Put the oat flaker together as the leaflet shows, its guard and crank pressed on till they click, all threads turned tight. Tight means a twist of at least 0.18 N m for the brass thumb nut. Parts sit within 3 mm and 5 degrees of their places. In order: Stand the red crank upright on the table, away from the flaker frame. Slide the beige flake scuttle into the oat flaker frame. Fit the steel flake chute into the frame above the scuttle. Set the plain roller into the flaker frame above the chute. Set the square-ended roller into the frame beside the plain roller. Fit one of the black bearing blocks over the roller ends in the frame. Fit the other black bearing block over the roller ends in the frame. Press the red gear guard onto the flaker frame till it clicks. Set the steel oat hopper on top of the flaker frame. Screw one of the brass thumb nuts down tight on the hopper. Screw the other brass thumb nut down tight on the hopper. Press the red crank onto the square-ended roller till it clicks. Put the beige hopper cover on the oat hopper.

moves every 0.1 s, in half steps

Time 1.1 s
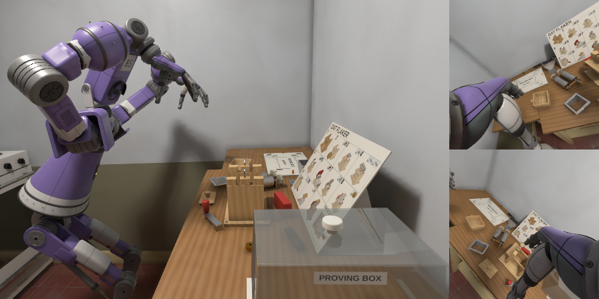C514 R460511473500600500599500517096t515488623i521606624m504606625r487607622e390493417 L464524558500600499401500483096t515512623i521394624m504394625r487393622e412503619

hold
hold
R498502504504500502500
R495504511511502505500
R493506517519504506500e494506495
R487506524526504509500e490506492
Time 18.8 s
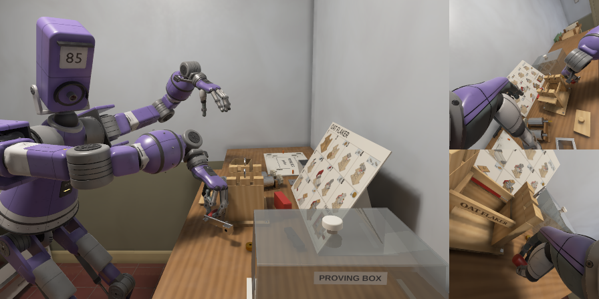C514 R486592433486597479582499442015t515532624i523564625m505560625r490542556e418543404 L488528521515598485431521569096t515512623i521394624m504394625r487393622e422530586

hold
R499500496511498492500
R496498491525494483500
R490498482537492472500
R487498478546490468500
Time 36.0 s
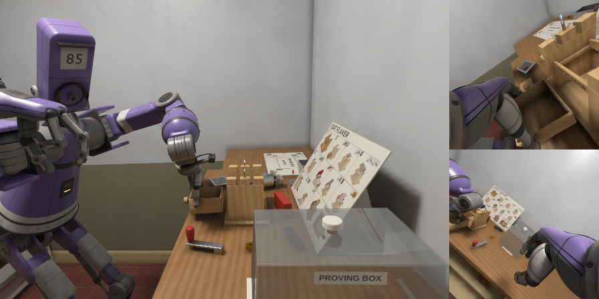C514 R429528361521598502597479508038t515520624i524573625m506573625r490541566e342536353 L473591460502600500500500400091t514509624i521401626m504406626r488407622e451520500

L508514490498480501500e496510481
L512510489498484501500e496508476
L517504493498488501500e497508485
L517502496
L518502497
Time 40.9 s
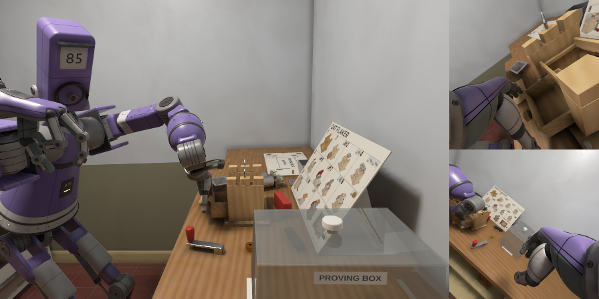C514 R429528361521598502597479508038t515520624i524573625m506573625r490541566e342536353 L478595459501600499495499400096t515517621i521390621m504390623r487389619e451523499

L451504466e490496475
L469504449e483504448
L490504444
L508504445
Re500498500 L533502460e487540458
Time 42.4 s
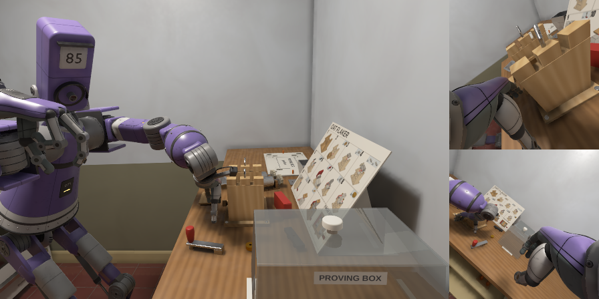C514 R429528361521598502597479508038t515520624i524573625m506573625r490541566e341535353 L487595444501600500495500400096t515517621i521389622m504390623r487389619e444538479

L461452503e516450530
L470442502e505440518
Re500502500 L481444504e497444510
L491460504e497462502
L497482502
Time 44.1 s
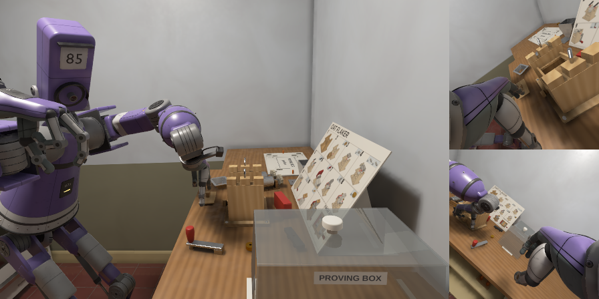C514 R429528361521598502597479508038t515520624i524573625m506573625r490541566e342536353 L480582444501600499495500400096t515512623i524394624m506393625r490460570e445525484

Lr500500496
hold
hold
L504502527500512500500t500492501i500507501m500504500
L507504556500524500500i500508501m500505500e524460569
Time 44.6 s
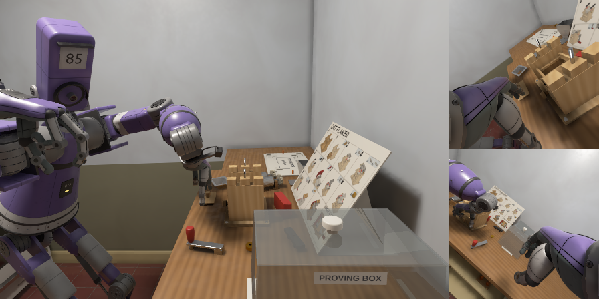C514 R429528361521598502597479508038t515520624i524573625m506573625r490541566e342536353 L480583448501600500489500401095t515507624i524399625m506396625r490460566e447524487

L511504585500534500500m500505500e526446599
L511504602501542502500i500501500m500501500e524454618
L513508616501550502500m500504500e520466637
L512508618501552502500e508472641
L511508620501552502500i500501500e499488645
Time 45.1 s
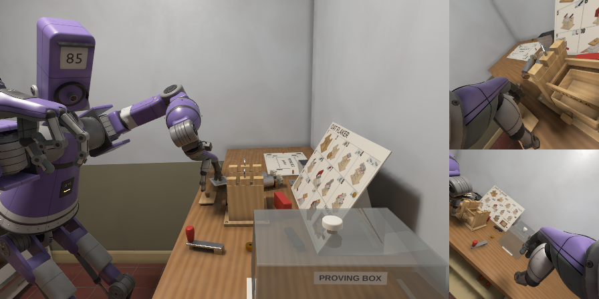C514 R429528361521598502597479508038t515520624i524573625m506573625r490541566e341536353 L484584476501600499450500414088t515504624i524401625m506402625r490460566e452513519

L511506617501550502500e488502647
L512508618501550502500e474508650
L512508618501550502500e460524652
L510508612501548502500e451552649
L511508607500546500500e438564641
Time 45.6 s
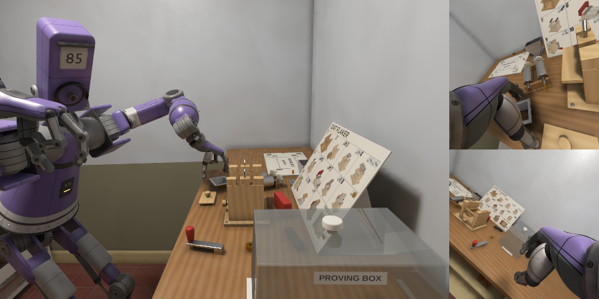C514 R429528361521598502597479508038t515520624i524573625m506573625r490541566e341536353 L487586506499600500416499445087t515504624i524403625m506402625r490460566e444519559

L511508595500540500500e432562619
L510506581502534499500e434546590
L507504559503526500500
L505502543501518502500
L502502523500510500500
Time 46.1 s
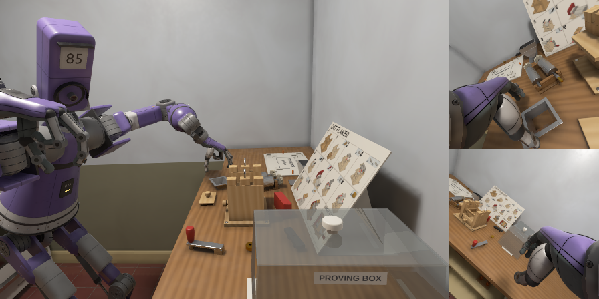C514 R429528361521598502597479508038t515520624i524573625m506573625r490541566e342536353 L489587524499600500405499468087t515504624i524403625m506402625r490460566e429530581

L501500509
hold
hold
L502520499
L503542500
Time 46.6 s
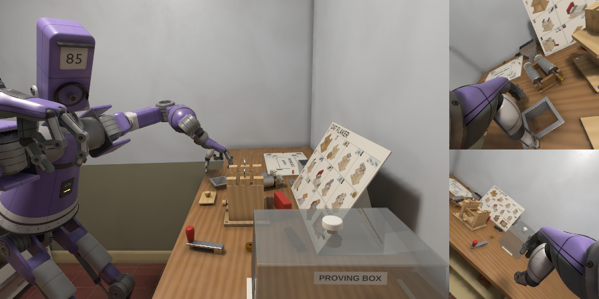C514 R429528361521598502597479508038t515520624i524573625m506573625r490541566e342536353 L489590524500600500405500468087t515504624i524403625m506402625r490460566e428531582

L503556500
L503556500
L501546502
L500534500
L500518500
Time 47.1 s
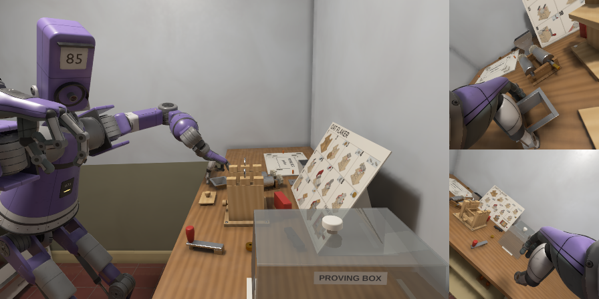C514 R429528361521598502597479508038t515520624i524573625m506573625r490541566e342536353 L490602524500600501405500468087t515504624i524403625m506402625r490460566e430534580

hold
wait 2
L500502500
hold
L500502500
L500502500
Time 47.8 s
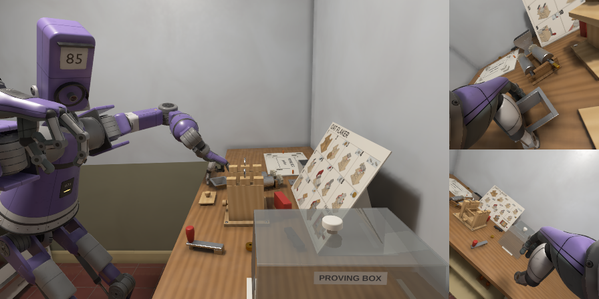C514 R429528361521598502597479508038t515520624i524573625m506573625r490541566e342536353 L490602524500600500405500468087t515504624i524403625m506402625r490460566e430534580

L500504500
hold
L500502500
L500502500
hold
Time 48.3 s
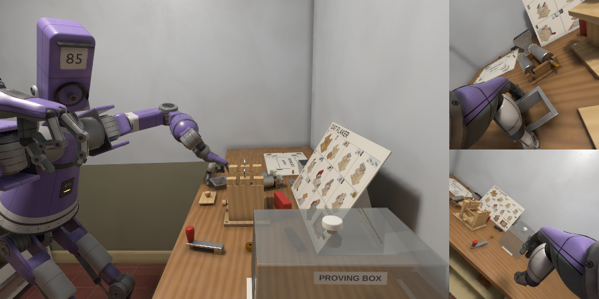C514 R429528361521598502597479508038t515520624i524573625m506573625r490541566e342536353 L490603524500600500405500468087t515504624i524403625m506402625r490460566e430535580

hold
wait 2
L500502500
hold
L500504500
hold
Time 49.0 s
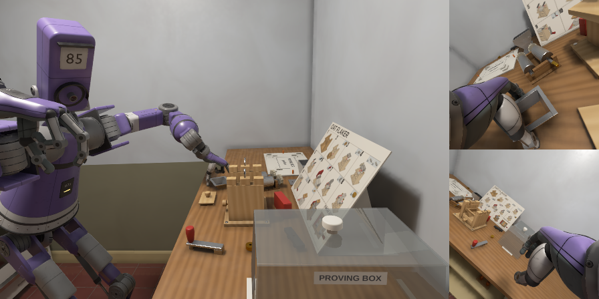C514 R429528361521598502597479508038t515520624i524573625m506573625r490541566e342536353 L490604524500600500405500468087t515504624i524403625m506402625r490460566e430535580

L500504500
hold
hold
L497494500
L496486498498500501500m501499500
L496484498
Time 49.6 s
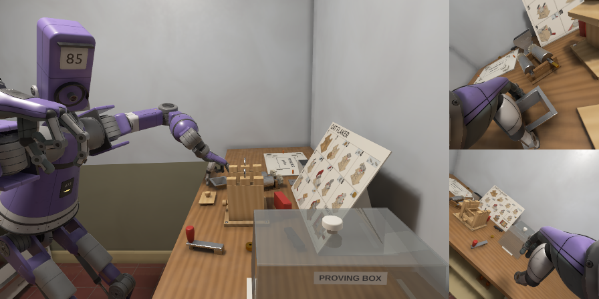C514 R429528361521598502597479508038t515520624i524573625m506573625r490541566e342536353 L489602524500600500405500468087t515504624i524403625m506402625r490460566e430535580

L497486500
hold
hold
hold
L500500500t500493500i500506500m500505500
hold
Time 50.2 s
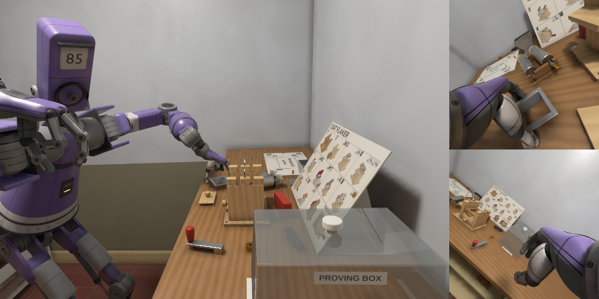C514 R429528361521598502597479508038t515520624i524573625m506573625r490541566e342536353 L489601524500600500405500468080t515500624i524406625m507404625r490460566e430535581

Lt500493500i500506500m500505500
Lt500493500i500506500m500505500
Lt500493500i500506500m500505500
Lt500499500i500501500m500505500
Lt500496500i500503500m500501500
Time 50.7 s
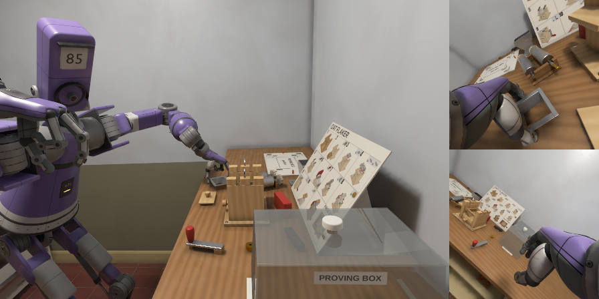C514 R429528361521598502597479508038t515520624i524573625m506573625r490541566e342536353 L489601524500600500405500468071t515497624i524410625m507410625r490460566e430534581

Lt500488501i500506501m500503500r500499498
Lt501481500i499509501m500506500r500500497
Lt501480499i499510500m499508499r500500497
Li499512500m499507499r500500497
Lt501484498i499514499m500506499r500500497
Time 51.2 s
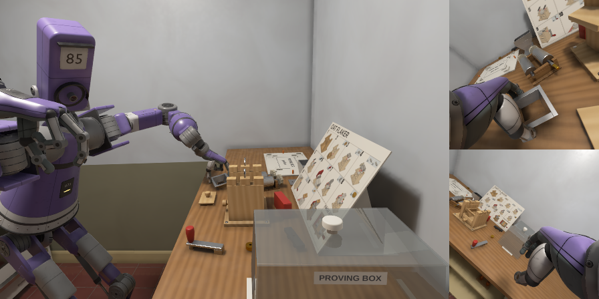C514 R429528361521598502597479508038t515520624i524573625m506573625r490541566e342536353 L489601524500600500405500468061t515490624i524412625m506417624r490460562e430534581

L500494500t502483499r500500497
L500486500t502482498m500504500r500500497
L500474500
L500464500i499510500r500499497
L500460500
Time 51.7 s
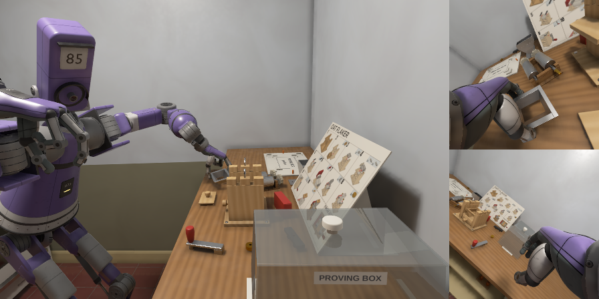C514 R429528361521598502597479508038t515520624i524573625m506573625r490541566e342536353 L489595524500600500405500468060t514490624i524414625m506418625r490459557e429534582

L500464500
L500474500r500499499
L500488500
hold
hold
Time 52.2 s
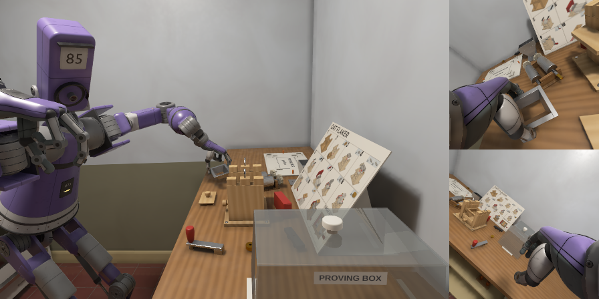C514 R429528361521598502597479508038t515520624i524573625m506573625r490541566e342536353 L489590524500600500405500468060t515490624i524414625m506418625r490458556e428533582

L506478481
L512456462503502500500e528468470
L520434442504502502500e543454450
L524424430505504504500e548450437
L526418418506506505500e551442420
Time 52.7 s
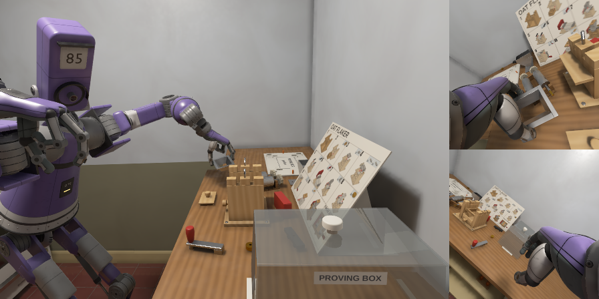C514 R429528361521598502597479508038t515520624i524573625m506573625r490541566e341536353 L493576511498600503404498471060t515490624i524414625m506418625r490458556e436524573

L528422414509506506500
L532426407513508508500
L534432405517512510500t503482498r500499500
L535428414518512512500
L537420420517512510500
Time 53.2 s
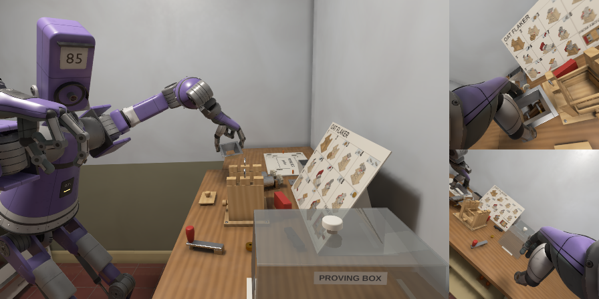C514 R429528361521598501598479508038t515520624i524573625m506573625r490541566e342536353 L502556488489598517403493479060t515490624i524414625m506418625r490457556e447511545

L538436408520514511500e512464367
L537466396521514509500
L536490394521514509500
L531508405521514509500
L524526427519512506500
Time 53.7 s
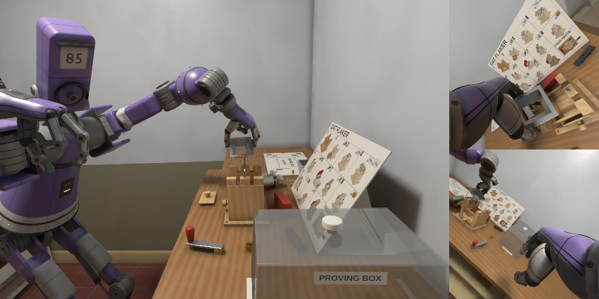C514 R429528361521598501598479508038t515520624i524573625m506573625r490541566e341536353 L510550463482591537402485490060t516490624i524414625m506418625r490457556e449509506

L517546454515510504500
L512556479
L507552493
L503534500
L501516502
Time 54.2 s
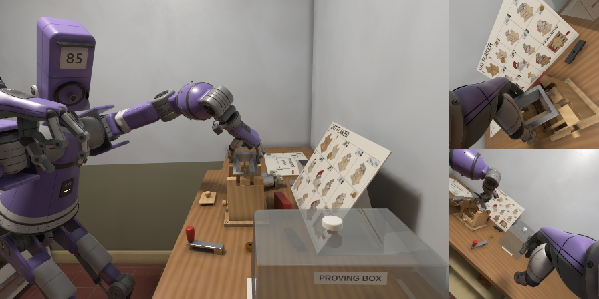C514 R429528361521598502597479508038t515520624i524573625m506573625r490541566e341536353 L512562459483589542402484492060t516490624i524414625m506418625r490457556e448518495

L500504500500500500500
hold
hold
L500512503502502503500
L500526503503502505500
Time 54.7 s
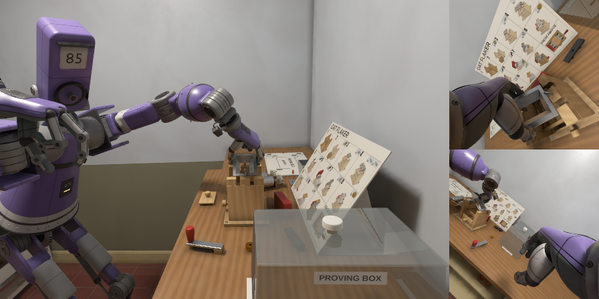C514 R429528361521598502597479508038t515520624i524573625m506573625r490541566e341536353 L511563459481588543402483493060t516490624i524414625m506418625r490457556e449518495

L500536503
L500536500500500503500e504512502
L500532500e503508500
L500526500500500500500
L500522500
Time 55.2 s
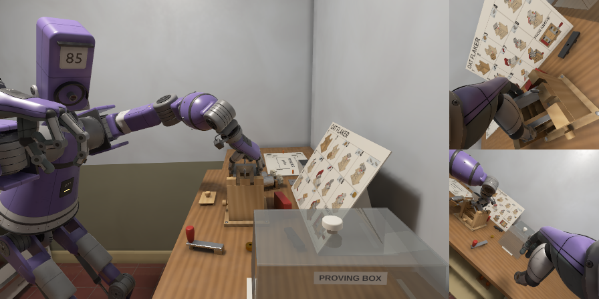C514 R429528361521598502597479508038t515520624i524573625m506573625r490541566e341535353 L511572459480588543402481493060t516490624i524414625m506418625r490457556e450522495

L502518499
L502510499
L500506497t501482498i499511500
L499504498
L496504498
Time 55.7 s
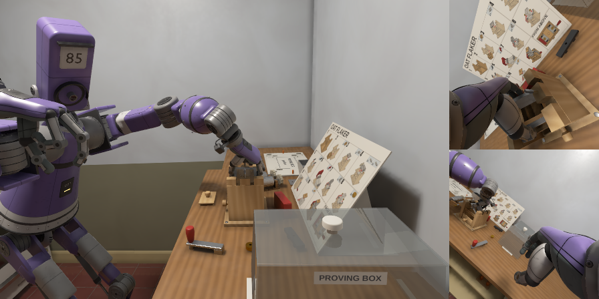C514 R429528361521598502597479508038t515520624i524573625m506573625r490541566e341536353 L511574459480588543402481493059t515490624i524414625m506418625r490457556e450523495

L497504500
L497504500
L499504498
L502504499
hold
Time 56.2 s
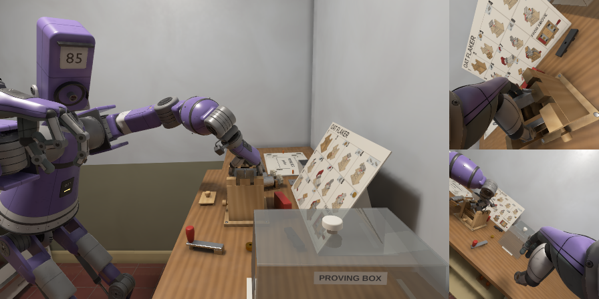C514 R429528361521598502597479508038t515520624i524573625m506573625r490541566e341536353 L511575459480588543402481493060t514490624i524414625m506418625r490457556e450524495

hold
L500500500
hold
Lt502487499i499509501m500502500
Lt501495500i500503500m500501500
Lt500501500i500500499m500499500
Lt500501500i500499500m500499500
Lt500501500i500499500m500498500
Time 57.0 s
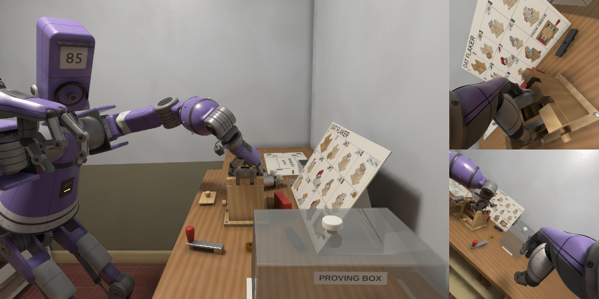C514 R429528361521598502597479508038t515520624i524573625m506573625r490541566e341536353 L511575458480588543402482493063t514493624i524412624m506417625r490457556e450524495

Lt500502500i500498500m500497500
Lt500505500i500495500m500493500r500501501
Lt500510500i500489500m500489500r500501505
Lt501508500i500488500r500501505
Lt501504500i500488500r500501505
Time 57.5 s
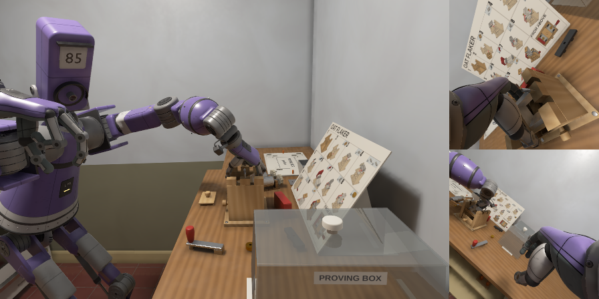C514 R429528361521598502597479508038t515520624i524573625m506573625r490541566e341536353 L511575458480588543402481493080t515502624i523409626m506405625r490458561e450524495

L504500502i501487499r500501505
L506484498i501487498r500501504
L510464493i501486497r500501503
L509444489
L504432485i500504500
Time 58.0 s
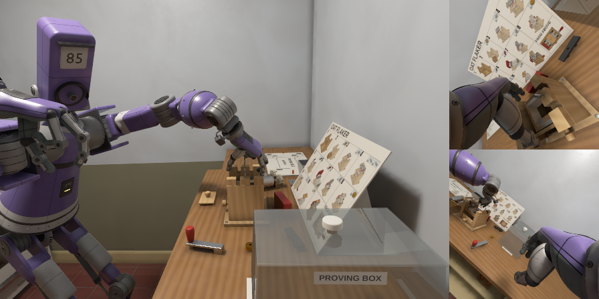C514 R429528361521598502597479508038t515520624i524573625m506573625r490541566e341536353 L512567457480588543402481493087t515502624i524396624m506405625r490460566e448522492

L504434488i500508501
L504444492i500507501
L502468496
hold
hold
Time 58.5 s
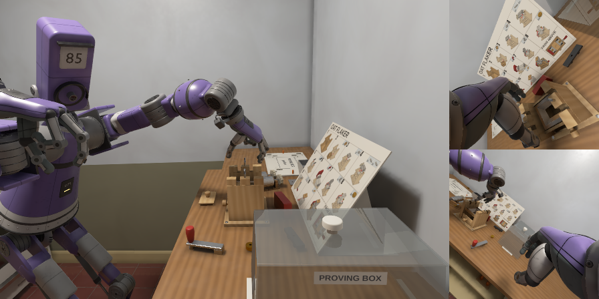C514 R429528361521598502597479508038t515520624i524573625m506573625r490541566e341536353 L513557455480588543402481493083t515502624i524404625m506405625r490460566e443520482

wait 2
B501500501
B506501510
B516503527
B526505545
B533506557
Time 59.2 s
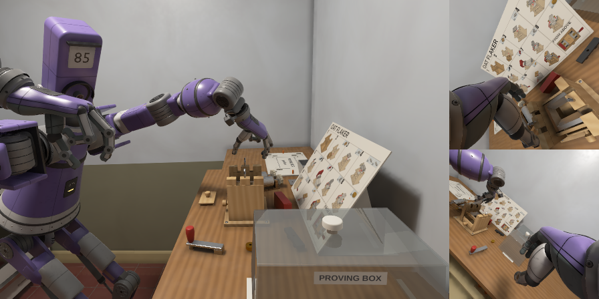C514 R443528367521598503597479515038t515520624i524573625m506573625r490541566e357536353 L520557467478588542403482486083t515502624i524404625m506405625r490460566e449520489

B536507561
B535507558
B529505550
B520503535
B508501515
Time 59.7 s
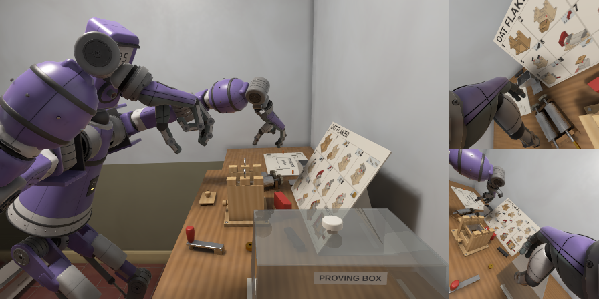C514 R482528386519598507592480533038t515520624i524573625m506573625r490541566e398536356 L538558499469588536407481467083t515502624i524404625m506405625r490460566e462520507

hold
hold
hold
hold
hold
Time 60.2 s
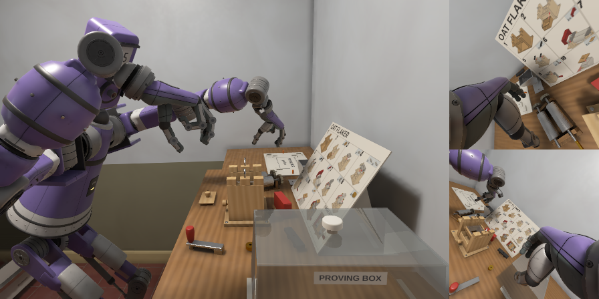C514 R481528387520598507592479533038t515520624i524573625m506573625r490541566e398536356 L537557499469588536407481467083t515502624i524404625m506405625r490460566e462520507

hold
hold
L501504504499508496500t500495500i500506500m500506500
L497510510497518492500t500489500i500511500m500512500
L490514514496522491500t500489500i500512500m500512500
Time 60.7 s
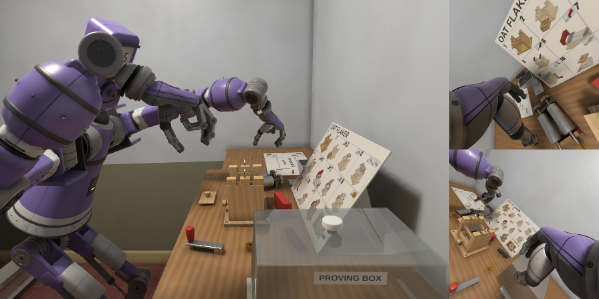C514 R481528386520598507592479533038t515520624i524573625m506573625r490541566e399536356 L537558500474589538405484473071t515497625i524411625m506411625r490460566e464517517

L489518515494530487500t500490500i500505500m500505500
L487522516491540484500t500497500i500505500m500504500
L484526523487548482500t500497500
L481532528485556481500i500502500m500502500e472510637
L480536531480562482500t499500500i500501500e459524641
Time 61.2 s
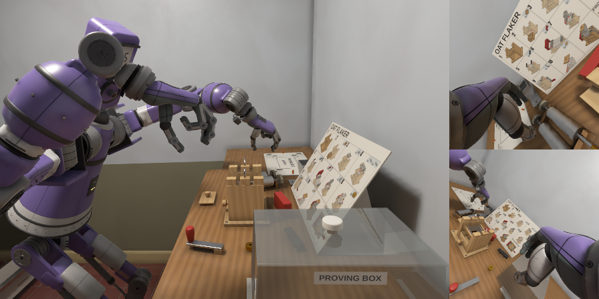C514 R481528387520598507592479533038t515520624i524573625m506573625r490541566e399536356 L535564505503594534401499511054t515488625i524419625m506419625r490460566e461515550

L480538534477564482500t500498500i500502500m500501500e450536635
L482538534475562486500t500491499i499505499m500505499r500500498e444550622
L482540534475562488500t500499500i499500500m500501500r499500500e443556603
L485540535474562491500i500498500r500500501e445556585
Re499496498 L489534532474556494500r500500501e456546560
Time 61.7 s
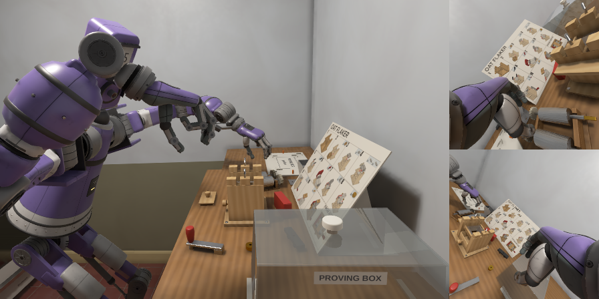C514 R481528387520598507592479533038t515520624i524573625m506573625r490541566e398535356 L530574513527596504423519561050t515485624i523421625m506421625r490460566e447528580

L492530530475548496500e469548539
L495530528476546497500m500499500e483574524
L496528529477546499500e492588510
L495530531478548500500e504578495
L496524525480546502500e515554480
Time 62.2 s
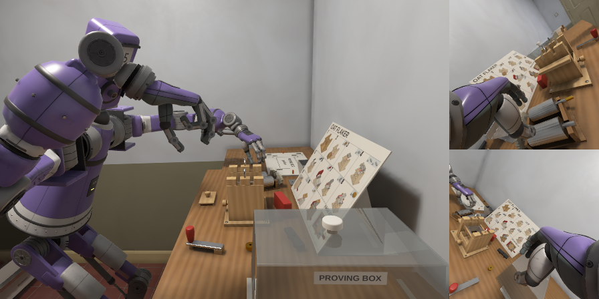C514 R481528387520598507592479533038t515520624i524573625m506573625r490541566e399536356 L529581520524593472455536582052t515487625i524420625m506420625r490460566e442545585

L494526519481540504500
L496518515485532503500
L497512510490522502500
L498506504496512501500
hold
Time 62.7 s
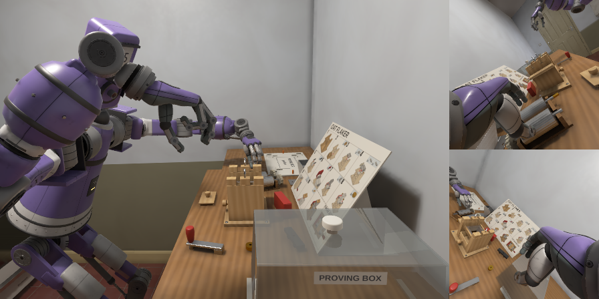C514 R481528387520598507592479533038t515520624i524573625m506573625r490541566e399536356 L527585523513589456476546586052t515487625i524420625m506419625r490460566e447552579

hold
L503518498501498502500
L507536493
L508548490
L505548489
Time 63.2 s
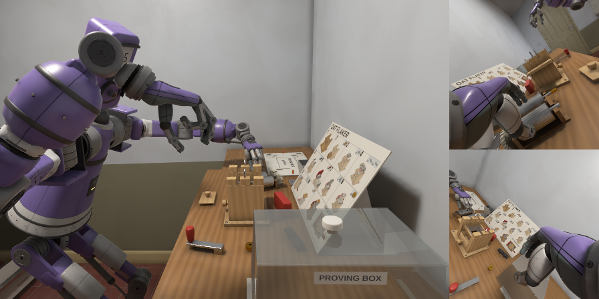C514 R481528387520598507592479533038t515520624i524573625m506573625r490541566e399536356 L528592522512589457475545586052t515487625i524420625m506419625r490460566e448555577

L501540492
L501528492
L502514496
hold
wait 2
Lt500495500i500505500m500505500
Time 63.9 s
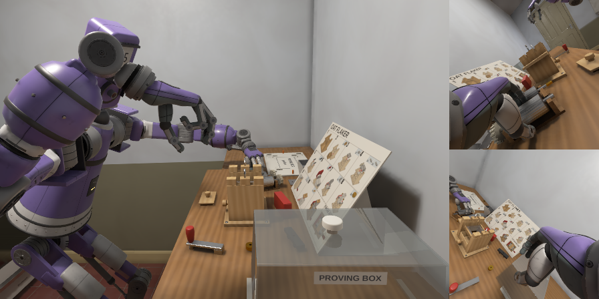C514 R481528387520598507592479533038t515520624i524573625m506573625r490541566e399536356 L529598520513589457475545586052t515487625i524420625m506419625r490460566e449558576

hold
Lt500495500i500505500m500505500
Lt500496500i500505500m500505500
Lt500496500i500505500m500504500
Lt500496500i500505500m500505500
